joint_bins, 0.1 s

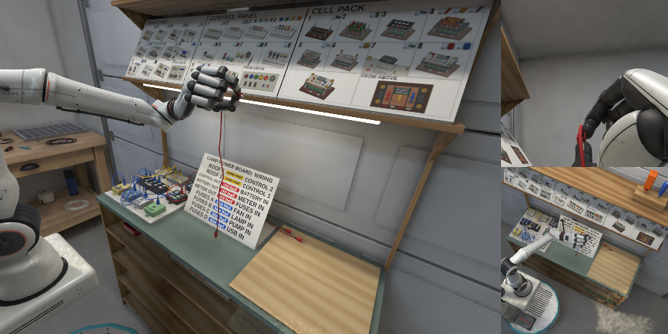R joints 18 -4 112 90 -96 5, 509 -401 595, 42 -90 -10, -52 -32 79, 0, tips 24 52 154, 27 79 157, 9 64 89, -15 61 79, -31 59 72. Torso joints 489. Base. Camera 6 -764 662, 77 49 -40, 56 -83 6

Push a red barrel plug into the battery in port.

127 128 129 129 126 129 0 128 128 128 128 128 128 128 128 128 128 128 128 128 128 128 128 128 128 128
